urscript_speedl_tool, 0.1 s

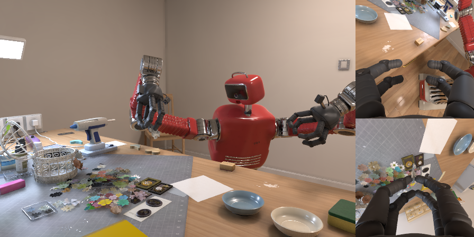R -95 156 834, 1 84 -54, 72 -38 -58, 3, tips 18 -11 147, 18 8 146, -18 7 147, -18 -5 147. L 402 198 862, -79 61 11, -14 -35 93, 46, tips 18 31 130, 18 -31 131, -18 -31 130, -18 31 130. Camera 331, 0 16 99, 100 0 0

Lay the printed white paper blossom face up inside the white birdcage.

speedl(in_tool([-0.164, -0.176, 0.019, 0.24, -0.22, 0.19]), a=5) # right
rq_move(255) # right
set_thumb([0.000, 0.000, 0.000]) # right
set_index([0.000, 0.000, 0.000]) # right
set_middle([0.000, 0.000, 0.000]) # right
set_ring([0.000, 0.000, 0.000]) # right
speedl(in_tool([0.000, 0.000, 0.000, 0.00, 0.00, 0.00]), a=5) # left
rq_move(162) # left
set_thumb([0.000, 0.000, 0.000]) # left
set_index([0.000, 0.000, 0.000]) # left
set_middle([0.000, 0.000, 0.000]) # left
set_ring([0.000, 0.000, 0.000]) # left
